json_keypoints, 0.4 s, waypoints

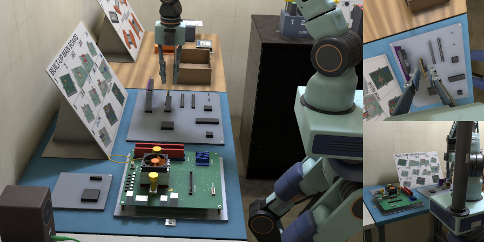R 499 -226 103, 0 1 -100, -100 -6 0, 24. Base. Camera 344 1208 727, 7 -88 -48, -100 -9 3
{"arm": {"points": [498.4, -227.1, 223.4, 520.3, -224.9, 103.4, 476.8, -227.7, 103.4]}, "base": [0.0, 0.0, 0.000]}

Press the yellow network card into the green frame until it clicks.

{"arm": {"points": [501.1, -232.0, 206.8, 523.1, -230.5, 86.8, 479.6, -233.2, 86.7]}, "base": [0.0, 0.4, 0.000]}
